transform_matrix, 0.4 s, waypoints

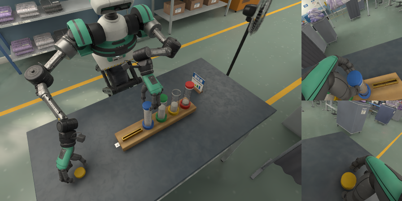R 640 -480 26, 32 18 -93, 47 -88 -1, 63, tips 15 8 124, 23 86 126, 6 85 125, -10 41 66, -21 39 60. L 602 -88 207, 7 -27 -96, -98 -20 -1, 38, tips 16 -20 124, 24 -73 125, 6 -72 124, -10 -43 56, -22 -42 51. Base. Camera 1017 -330 786, -56 35 -75, 53 85 0
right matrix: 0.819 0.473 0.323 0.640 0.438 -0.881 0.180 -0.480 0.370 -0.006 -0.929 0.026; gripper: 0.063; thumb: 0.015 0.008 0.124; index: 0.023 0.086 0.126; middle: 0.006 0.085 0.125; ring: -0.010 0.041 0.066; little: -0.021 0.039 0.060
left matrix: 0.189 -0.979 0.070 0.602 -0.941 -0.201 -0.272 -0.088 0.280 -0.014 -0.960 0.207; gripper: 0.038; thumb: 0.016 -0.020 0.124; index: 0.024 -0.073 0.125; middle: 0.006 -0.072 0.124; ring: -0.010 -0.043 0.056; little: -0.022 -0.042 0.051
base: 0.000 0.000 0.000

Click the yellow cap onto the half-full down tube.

right matrix: 0.820 0.474 0.322 0.641 0.438 -0.881 0.181 -0.481 0.369 -0.007 -0.929 0.021; gripper: 0.026; thumb: 0.015 0.024 0.124; index: 0.023 0.069 0.126; middle: 0.006 0.067 0.125; ring: -0.010 0.040 0.065
left matrix: 0.212 -0.975 0.064 0.601 -0.938 -0.222 -0.268 -0.088 0.276 -0.003 -0.961 0.205; gripper: 0.042; thumb: 0.016 -0.018 0.124; index: 0.024 -0.076 0.125; middle: 0.006 -0.074 0.125
